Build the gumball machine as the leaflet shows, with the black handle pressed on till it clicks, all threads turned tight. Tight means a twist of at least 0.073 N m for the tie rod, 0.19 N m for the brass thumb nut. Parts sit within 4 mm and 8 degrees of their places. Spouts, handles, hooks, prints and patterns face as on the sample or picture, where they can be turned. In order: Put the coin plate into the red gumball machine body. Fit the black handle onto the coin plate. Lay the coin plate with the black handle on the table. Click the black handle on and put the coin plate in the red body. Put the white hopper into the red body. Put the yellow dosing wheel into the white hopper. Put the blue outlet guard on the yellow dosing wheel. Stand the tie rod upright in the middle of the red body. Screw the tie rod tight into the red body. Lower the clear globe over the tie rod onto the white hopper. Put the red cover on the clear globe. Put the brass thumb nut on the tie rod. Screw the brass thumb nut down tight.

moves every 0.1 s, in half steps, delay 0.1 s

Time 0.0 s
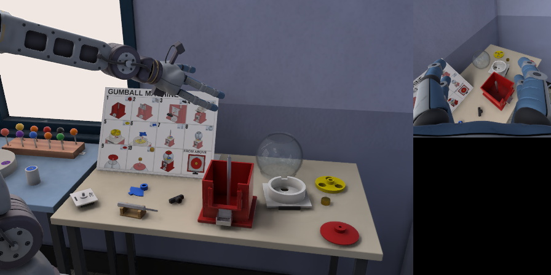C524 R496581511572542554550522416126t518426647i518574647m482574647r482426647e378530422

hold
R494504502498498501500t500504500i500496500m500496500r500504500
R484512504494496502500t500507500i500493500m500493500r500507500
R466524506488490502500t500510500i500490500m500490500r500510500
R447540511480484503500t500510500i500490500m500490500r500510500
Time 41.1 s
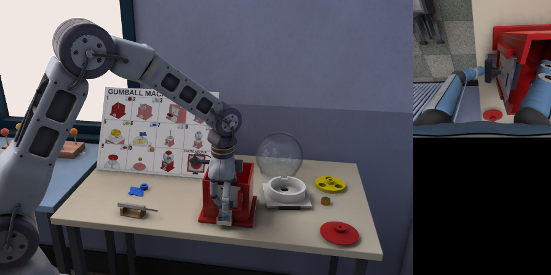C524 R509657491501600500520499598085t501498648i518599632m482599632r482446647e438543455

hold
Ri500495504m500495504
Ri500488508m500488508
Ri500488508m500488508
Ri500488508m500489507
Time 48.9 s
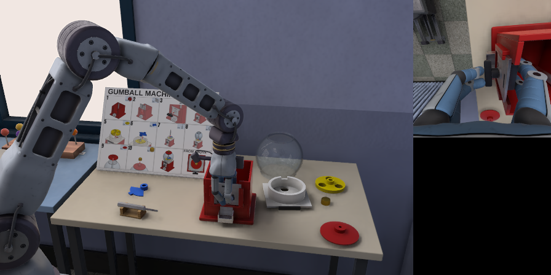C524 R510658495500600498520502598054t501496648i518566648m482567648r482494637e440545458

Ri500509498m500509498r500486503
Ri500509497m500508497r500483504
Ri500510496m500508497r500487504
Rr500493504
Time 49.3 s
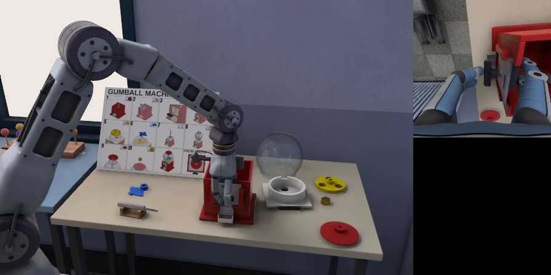C524 R510658495500600497520503598064t501496648i518576646m482577645r482476642e440545458

Rr500497503
hold
hold
Ri500493502m500494502
Ri500489504m500490504
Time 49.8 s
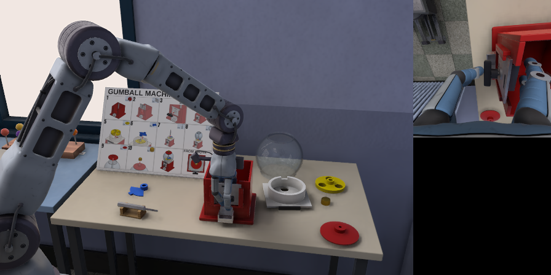C524 R510658495500600497520503598070t501496648i518582643m482582643r482471646e440545458

Ri500480507m500480507
Ri500480506m500480506
Ri500480505m500480505
Ri500479503m500479504
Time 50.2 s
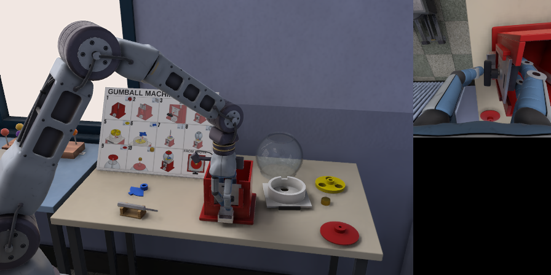C524 R510658495500600498520502598051t501496648i518563650m482565649r482471646e440545458

Ri500479502m500479503
Ri500479502m500479502
R499502498i500479501m500479502
Ri500479501m500479501
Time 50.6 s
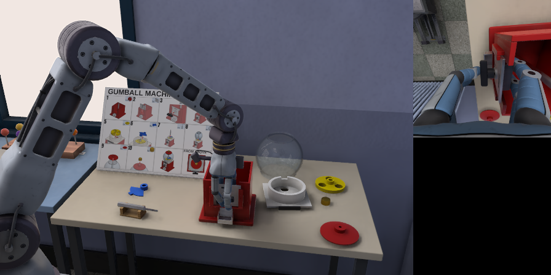C524 R510658495500600498520502598047t500489650i518553651m482554652r482471646e440545458

Ri500479500m500479501
Ri500479500m500479501
hold
hold
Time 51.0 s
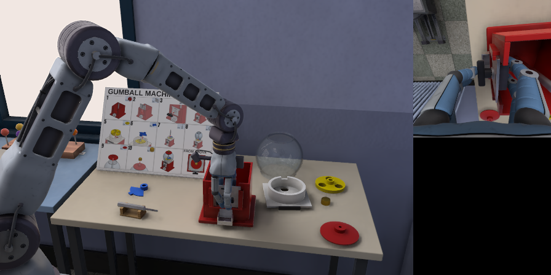C524 R510658495500600498520502598047t500485651i518548652m482550652r482471646e440545458

hold
Rr500508502
Rr500518495
Rr500518495
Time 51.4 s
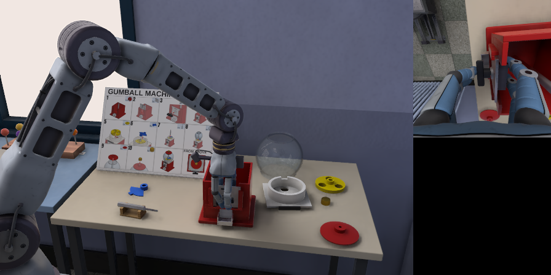C524 R510657495500600498520502598047t500485651i518547652m482549653r482474647e440545458

Rr500518494
Rr500517492
Rr500517492
hold
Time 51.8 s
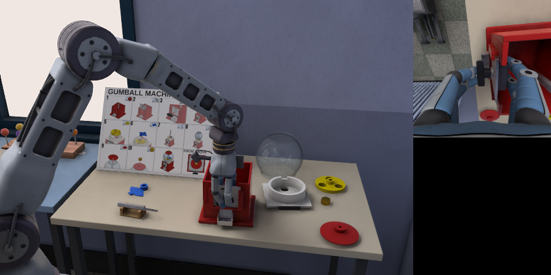C524 R510658495500600498520502598046t500485651i518548652m482550653r482486643e440545458

hold
hold
R500504500
R500504504
R500504506
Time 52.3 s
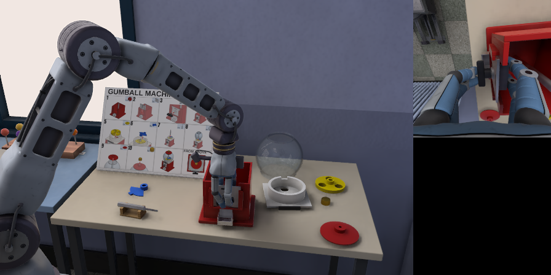C524 R510658495500600498520502598046t500486651i518548652m482550653r482487642e440545458

hold
hold
R501504502
hold
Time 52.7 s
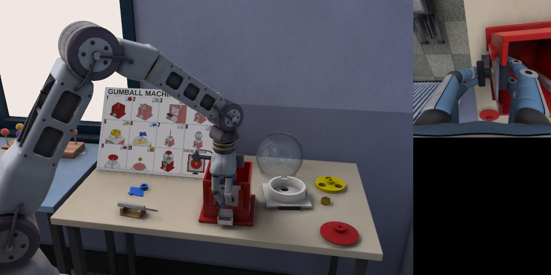C524 R510658496500600498520502598046t499486651i518548652m482550653r482487642e440545459

hold
hold
hold
hold
Rt500501500i500502500m500502500r500503498
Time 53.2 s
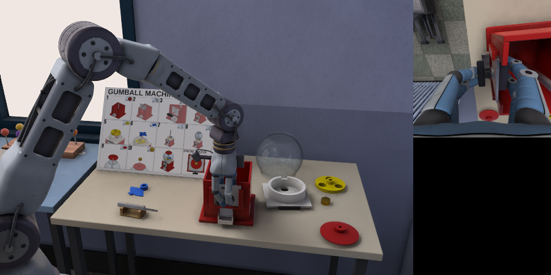C524 R510658496500600498520502598046t499486651i518548652m482550653r482487642e440545459

Rt500499500i500506501m500505500r500491499
Rt501500500i500509499m500509499
Rt500501500i500510499m500509499r500490499
Rt500501500i500512498m500510498r500486502
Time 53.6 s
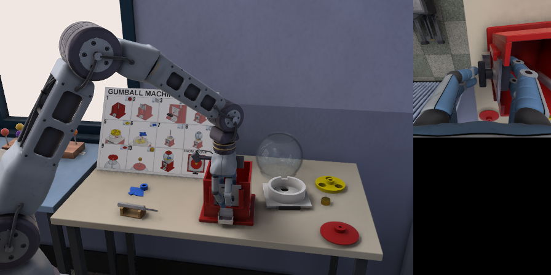C524 R510658496500600498520502598055t500486651i518557652m482559652r482479641e441545459

Ri500513497m500513496r500489503
Ri500512497m500512496r500492503
hold
Rm500504499
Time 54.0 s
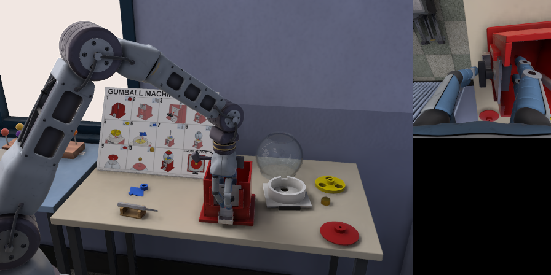C524 R510658496500600497520503598069t500486651i518571649m482572648r482468644e441545459

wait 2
R499498498
R501496497
R500496496r500500501
R503496497i500501499m500500499r500501501
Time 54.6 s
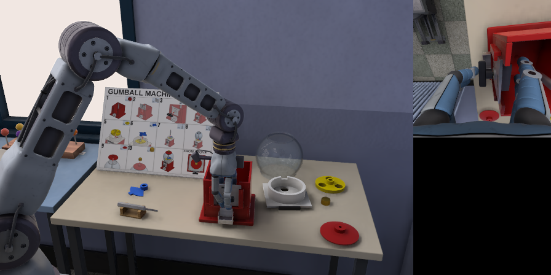C524 R510658496500600497520503598071t500486651i518573648m482573648r482468644e440545459

R501498497r500501502
Rm500501499
Ri500501499
hold
